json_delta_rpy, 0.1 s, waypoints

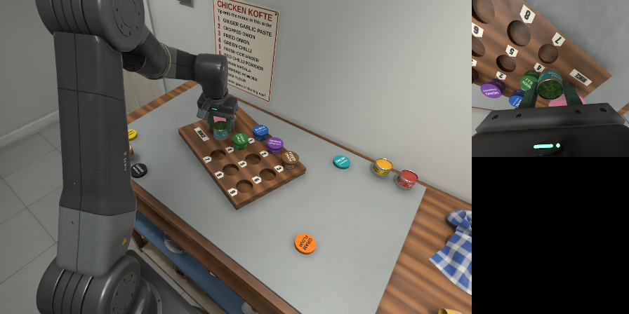R 592 177 130, 16 6 -99, -36 93 0, 48. Base. Camera 79 -293 701, 55 44 -71, 63 -78 0

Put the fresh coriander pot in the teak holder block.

{"arm": {"position": {"x": 14.5, "y": -74.6, "z": 3.3}, "rotation": {"roll": 0.0, "pitch": 0.0, "yaw": -1.3}, "grip": 0.34}, "base": {"forward": 0.8, "left": -0.2, "turn_left": 0.0}}
